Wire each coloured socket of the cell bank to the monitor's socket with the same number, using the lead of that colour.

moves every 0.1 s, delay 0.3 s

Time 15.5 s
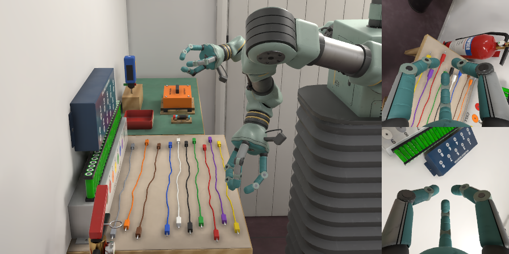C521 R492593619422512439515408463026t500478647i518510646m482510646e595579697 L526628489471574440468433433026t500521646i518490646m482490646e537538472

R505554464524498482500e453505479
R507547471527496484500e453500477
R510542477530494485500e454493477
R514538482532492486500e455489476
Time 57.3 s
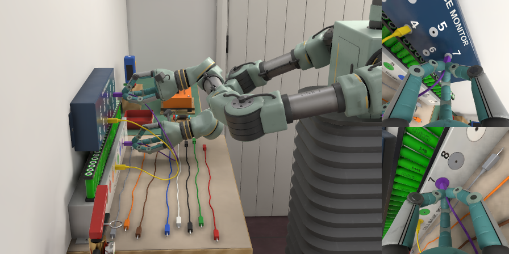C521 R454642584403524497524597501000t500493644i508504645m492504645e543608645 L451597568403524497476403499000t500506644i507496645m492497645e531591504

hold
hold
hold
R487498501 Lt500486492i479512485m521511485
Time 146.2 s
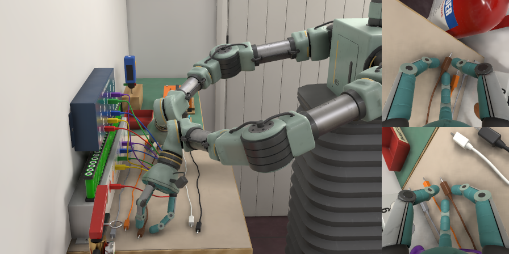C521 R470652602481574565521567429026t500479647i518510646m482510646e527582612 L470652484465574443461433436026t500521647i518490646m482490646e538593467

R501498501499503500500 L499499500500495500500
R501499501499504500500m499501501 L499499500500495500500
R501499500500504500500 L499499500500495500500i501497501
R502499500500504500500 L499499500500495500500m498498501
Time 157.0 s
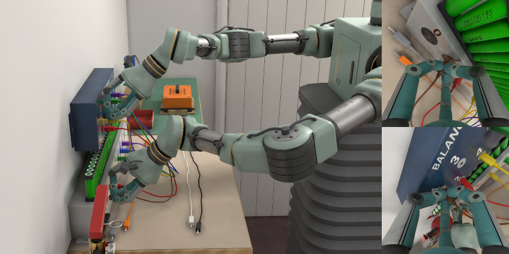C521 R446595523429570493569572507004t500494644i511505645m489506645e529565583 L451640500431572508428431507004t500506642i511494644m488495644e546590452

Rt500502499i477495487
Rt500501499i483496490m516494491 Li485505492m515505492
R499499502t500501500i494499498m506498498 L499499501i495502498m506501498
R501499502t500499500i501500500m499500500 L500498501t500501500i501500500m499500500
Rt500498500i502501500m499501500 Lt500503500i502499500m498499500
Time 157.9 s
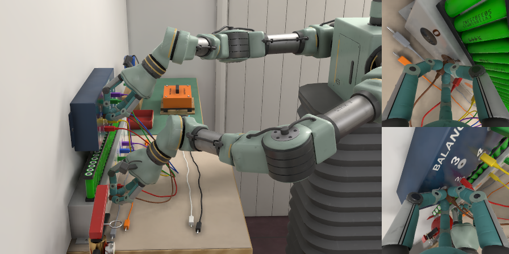C521 R445595523429570494569572507008t500493643i513506645m486507645e528565584 L450641500431572508428431507009t500507642i513493645m486494645e546590452

R504498502499500501500 L503498501500499502500
R506500502499501507500t500495501i501500500 L505500501500498508500
R509503502499501514500t500494502i501501501m500500501 L508503502500496515500
R512504501499502520500t500495502i501502501 L510504502500495521500
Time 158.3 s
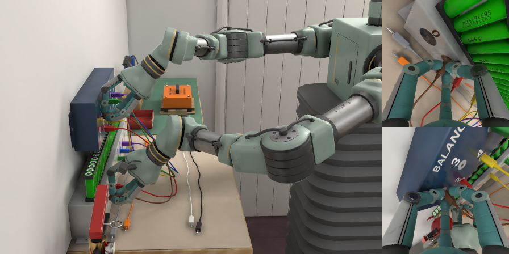C521 R445594523428570494569572507013t500489644i514508646m485508645e528565584 L451640500431572508428431507010t500508642i514493645m486494645e546590451

R513504501499502522500t500497502m499501501 L511504503501494524500i499500500
R513504501498502523500t500498501i501501500 L512503503501494525500
R513504501498502523500 L512504503501494525500m501500500
R513505502498503523500t500499500 L511504503501495525500
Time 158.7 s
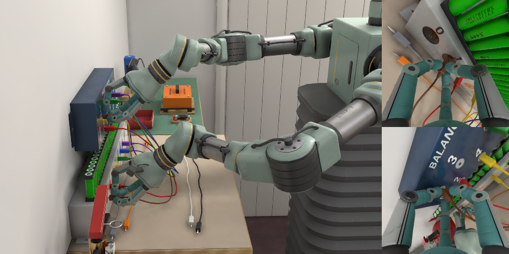C521 R448595523417555495555583505019t500483646i515509646m484509646e527571590 L453641500418557504443418504010t500508642i513493645m486493645e551598449

R512504501499503522500t500499500 L510503503501495524500
R509503501499502516500 L508502503501496517500
hold
L502498501500499504500t500505502i501499501m499499501
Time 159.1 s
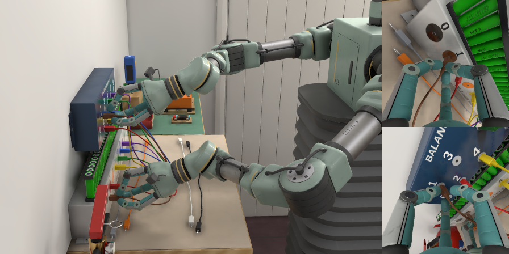C521 R451596523406535496535594502021t500482646i516509646m484509646e527579593 L455642500407536499464407500010t500509642i513493645m487493645e559612450

Rt500504500i497498500m503498500 Lt500505505i500500502m500499502
Ri496498500m504498500 Li499501502m502500502
Rt500504500m504498500 Lt500500503i497501501
Rt500504500i496498500m504497500 Lt500496500i496502500m504502500
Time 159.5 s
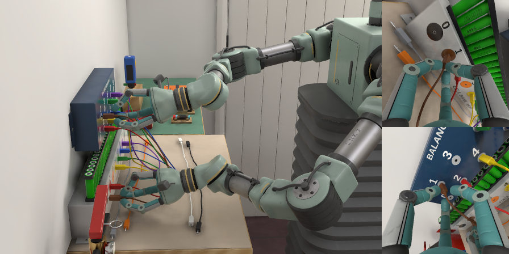C521 R452597523403524497524597501021t500482646i516509646m484509647e528582593 L456643501403525497475403498012t500511643i513492645m486493645e561616452

Rt500504500i496498500m504497500 Lt500496498i495503497m505503497
Rt500502500i498499500m502499500 Lt500487493i483510490m517510490
Rt500505497i493496496m507496496 Lt500487493i483510489m517510489
Lm515508491
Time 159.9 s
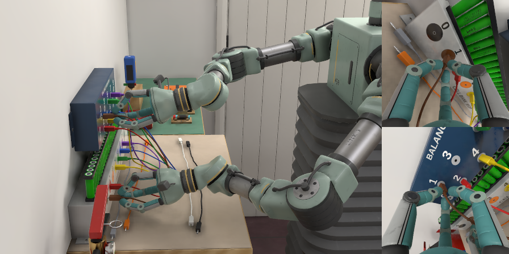C521 R452597523403524497524597501010t500487646i512507646m488506647e528582593 L456643500403524497476403499008t500511647i511494647m489494647e561616452

Rt500505498i494497497m507496496 Lt500489494i481510487m517508489
R500498501i494497497m507496496 L499499501
R498499501t500505498i493496496m508496496 L497499500
R495499502t500506497i492495495m509495495 L494498500t500488493i480511486m518509488
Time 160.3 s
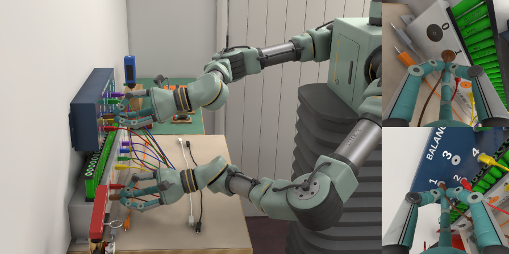C521 R452597523403524497524597501003t500491645i508505645m492504645e528582593 L457643500403524497476403499001t500507644i509496646m492497645e561616452

R492499503i491495495m510495494 L491498500t500487492i479512484m520510486
R490499503t500507497i490494495m511494494 L489497499t500486491i477513483m521511484
R488499504i489494494m512493493 L487497499m521511485
R487500505t500508496i488493493 L485497499t500486492
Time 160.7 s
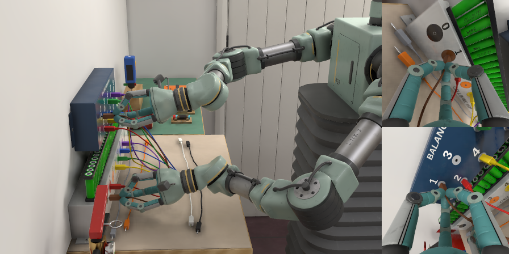C521 R452597523403524496524597501002t500492645i508505645m492505645e528582593 L456642500403524497476403499000t500506644i509495646m492497645e561616452

R487500506t500509495i487492492m514492491 L486497499i476513482m521511485
Ri486491491m515491490 L487497499
R487500506t500509495m516490490
Rt500510495i485490490m517490489
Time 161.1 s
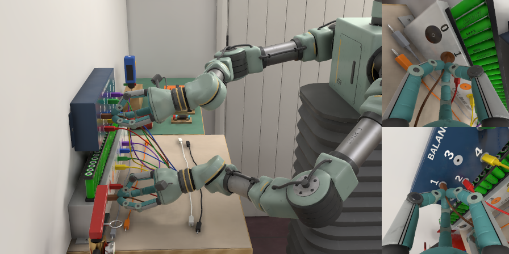C521 R451597523403525496524597501001t500493644i507505645m492505645e528581593 L455642500403525497475403499000t500506643i509495646m493497644e560615453

Rt500511494i484490489m518489488
Rt500512493i483489488m519489487 Li477513483m520511486
Ri482489487m519488486
Rt500513492i481488486m520488485
Ri480488486m521487485 Lt500488492
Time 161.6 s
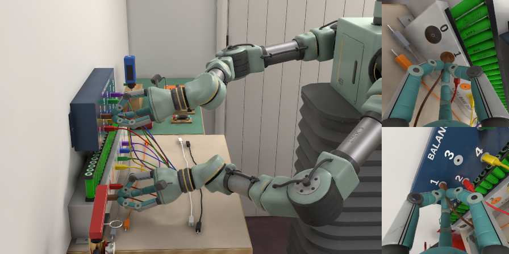C521 R451597523403525496525597501000t500494644i507505644m492505645e528581592 L455642500403525497475403499000t500505643i509494646m493496644e559615453

R492499505t500511494i483489489m518489488 L492498500t500491494i481511486m516509489
R500499503t500502498i493495496m508495495 L499498501t500499499i490506494m507504497
R502499502t500492502i505502501m496502501 L502498501t500510503i502499500m495497502
Rt500490503i507503502m493504502 Lt500512504i505497501m492495503
Rt500489504i508504503m492505502 Lt500513504i506496501m492494503
R502497503t500488504m495503501 Lt500508502i505496501m495497502
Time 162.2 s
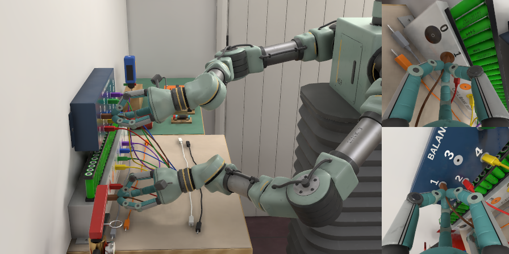C521 R451597523403525496525597501002t500492644i508505645m492505645e528581593 L455642500403525497475403499002t500506643i510495646m492496644e560616452

Rt500493502i502501500m498501500 Lt500502500
Rt500499500i501501500m499500500
R506497501t500498499i503502499m497502500 L506497500t500502500i503499500m497498500
R509496501t500499499i503502500 L509497501t500503500
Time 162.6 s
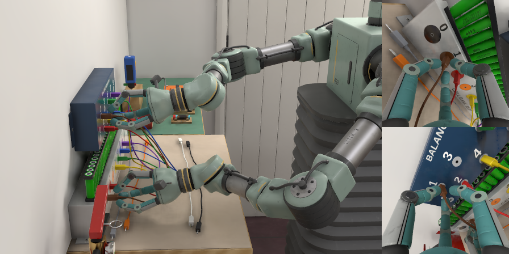C521 R450597523403524497524597501021t500480648i515509647m485509647e528581593 L455642500403524497476403499021t500519647i516490647m485491647e560616452

R513493502500500498500 L512493501500500498500
R515489502500500495500 L514488502500500495500
R518482502500500490500 L517481501500500490500
R522475502500500486500 L522474502500500485500
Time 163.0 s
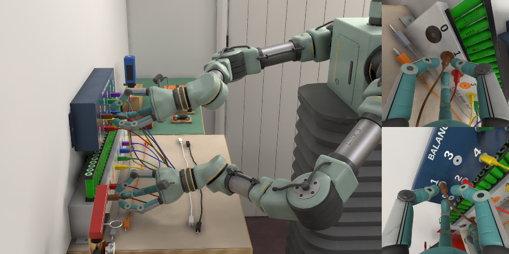C521 R453596523403525497525597501025t500479647i518510647m482511647e528582593 L457642500403525497475403499026t500521647i518490647m482490647e561616451

R529468503500501481500e497476496 L528468501500499481500
R535464505500501478500 L534463502501499478500
R536468515500505478500 L536463500501496478500
R534478528499509479500 L535466498502492479500e485472497
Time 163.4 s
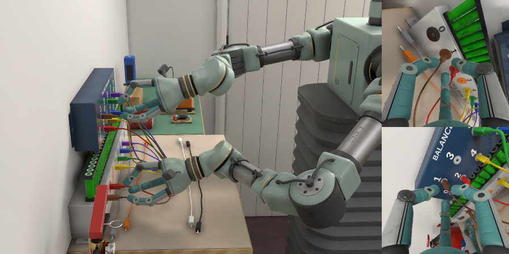C521 R459590524408538497538592501026t500479647i518510647m482511647e527578594 L463635500408538497462408498027t500521647i519489647m482489647e561610446

R528492543498515483500 L530473495502487482500
R521504553498519486500e496485522 L524480493503484485500
R516514559498522490500e496472534 L519487492503481489500e488493508
R513520562498524492500e497461540 L515492492502480492500e485496516
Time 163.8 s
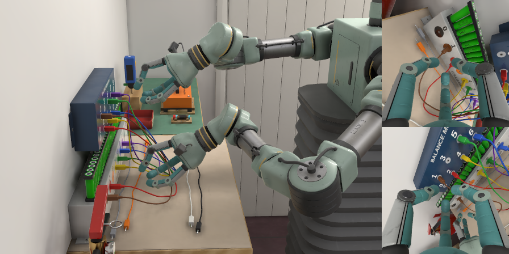C521 R471583531419559503559581496026t500479647i518510647m482511647e526572594 L475625499419559492442419492027t500522647i519489647m482489647e557601444

R513524563498525493500e499460540 L514495492501479494500e485498518
R513528563498525494500e501471536 L512497493501478495500
R513530562498525495500 L512499493501478496500
R513532561498525496500 L512501494501478497500e486492515
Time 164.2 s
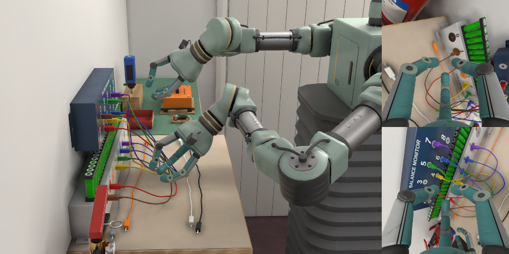C521 R475589550429567521563575479026t500479647i518510647m482511647e525561607 L481622496430568477437426477027t500522647i519489647m482489647e552599448

R513534560498525497500 L512503495501479497500e484482511
R514535559499525498500 L512504496501479498500e483473508
R515535557499525498500 L513504497501479498500e482465508
R517535555499525498500 L515505497501478498500e482459509
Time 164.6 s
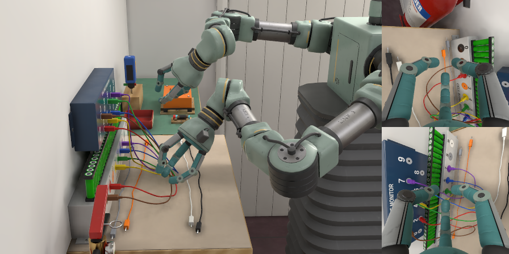C521 R480601573442571540557571458026t500479647i518510647m482511647e526555618 L485623493442571461442430459027t500522647i519489647m482489647e548597453

R518538553499525498500 L517507498501478498500e482458512
R519539551499525498500 L517508499501477498500e483458514
R520542549499525498500 L518511501501478498500e484465519
R520545546499525498500 L517514502501478498500e485469522
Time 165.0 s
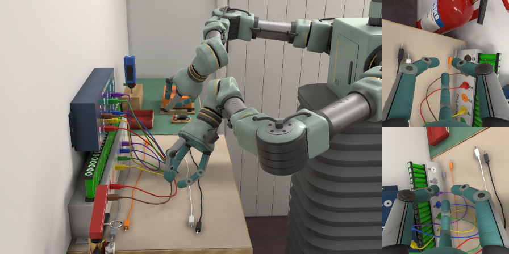C521 R484612590455572552545569444026t500479647i518510647m482511647e527555626 L489625491452573450451431447027t500522647i519489647m482489647e542583455

R517550541499522498500 L515522503501480499500e488483521
R513555533499518499500 L512531503501483499500e491501520
R502557522499512499500 L500541503501489499500
R487554511 L484547501
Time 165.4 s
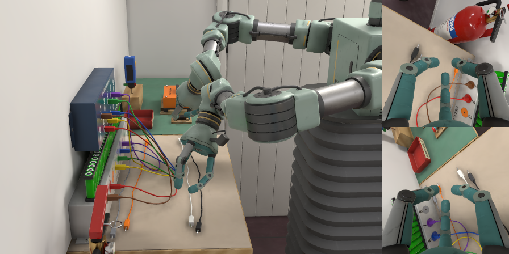C521 R490627605472574562529568433026t500479647i518510647m482511647e528561632 L495630492467574441464433435027t500522647i519489647m482489647e537572462

R470541502500503500500 L464540500
R456525498 L448525498
R447511497 L439511498
R445503498e499527466 L436503498
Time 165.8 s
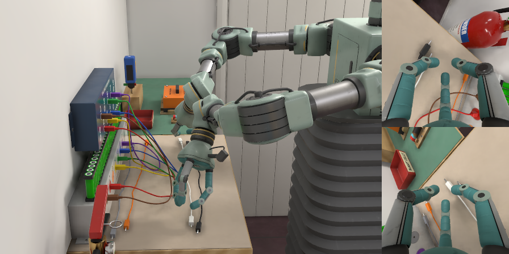C521 R486646611480574564522567429026t500479647i518510647m482511647e529576633 L489646492474575439470433432027t500522647i519489647m482489647e536582467

R449500499 L442500501
R455499499 L450498504500501501500
R465499500 L462499505
R475501500 L473501504
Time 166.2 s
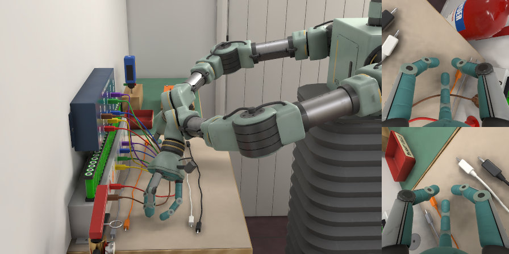C521 R470649610481574564522567429026t500479647i518510647m482511647e528585622 L471649492475575439470434431027t500522647i519489647m482489647e534589478

R485503500 L485505501m499501500
R494506501 L494508499
R499506501 L499508499m498501500
Rm497501501 L501505499m498501499
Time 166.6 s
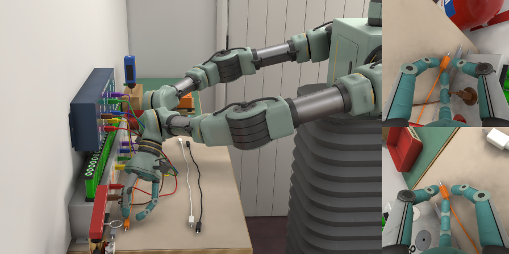C521 R460650610481574564522567429025t500479647i518510647m483510646e528587612 L460650493474575439470434431027t500522647i519489647m483489647e532590489

hold
hold
Rm497503502 Li500499500
Ri501501500m496503502
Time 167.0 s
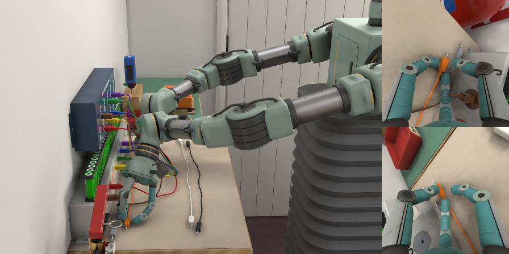C521 R459652611480574564522567429025t500479647i518510647m483509646e528589610 L459652492474575439470433432027t500522647i519490647m482490646e532591491

R502497500
R503493499m496503502 Li500498500m499500501
R503487497
R504482495500499500500m497503501
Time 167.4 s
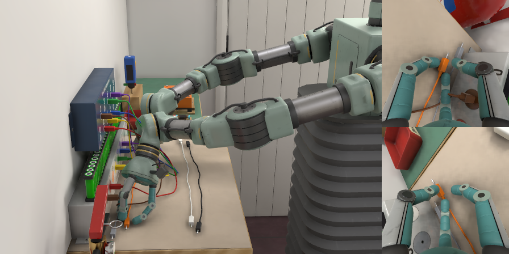C521 R459652611480574564522567429025t500479647i518510646m483509646e528589610 L459652492474575439470433432027t500522647i519491647m481490646e532591491

R503480495500498500500m500501500 Li499497500m499499501
R501485499500494500500m502499499
R498493504500489500500 Lm499498501
R496500508500484500500
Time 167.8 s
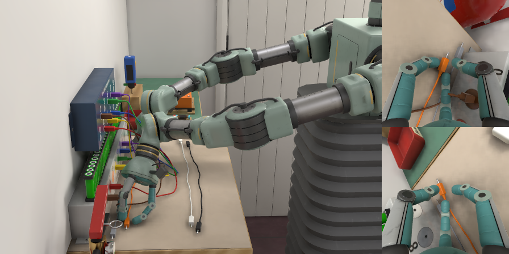C521 R459648609479574564523567430029t500479647i519511646m479512648e527586612 L459652493474575439470433432026t500522647i519490646m481490646e532591491

R494503511500481500500
R493504511500479500500 Lm500498501
R494504509500479500500 Li501498501
R495503507500481500500
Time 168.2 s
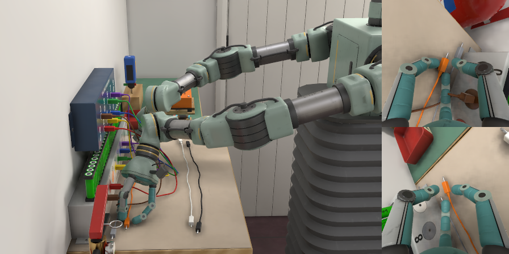C521 R457647611470574560533567434027t500479647i519511646m481511647e528586620 L459652493474575439470433432026t500522647i518489646m481490647e532591491

R497503505500484500500
R498505504500489500500 Lm499497500
R500507503500493500500
R502508502
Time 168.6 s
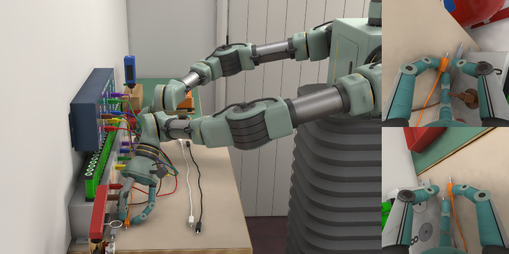C521 R454648613458574552547567443027t500479647i519511646m481511647e530586629 L459652493474575439470433432026t500522647i518489646m482490647e532591491

R503507502500501500500
R505504501500503500500
R505501499500505500500 Li502498501
R506499498500505500500
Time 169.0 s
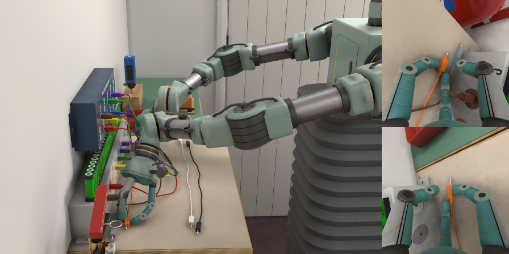C521 R454651614455574550550567446027t500479647i519511647m481511647e531587632 L459652493474575439470433432026t500522647i518489646m482489646e532591491

R507499498500505500500
R507499498500505500500
R507499498500505500500
R507499498500505500500m501501500
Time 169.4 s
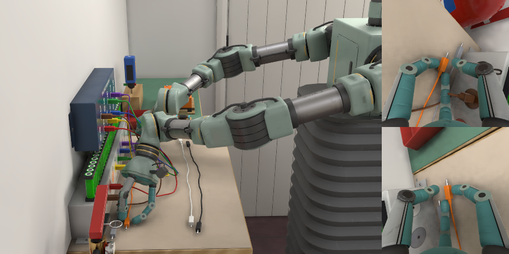C521 R456652614458574552547567443027t500479647i519511646m481510647e530588630 L459652493474575439470433432026t500522647i518489646m482489646e532591491

R507499498500505500500i499500501
R507499498500506500500
R507499498500506500500
R507499498500505500500i501501500 Li503498502
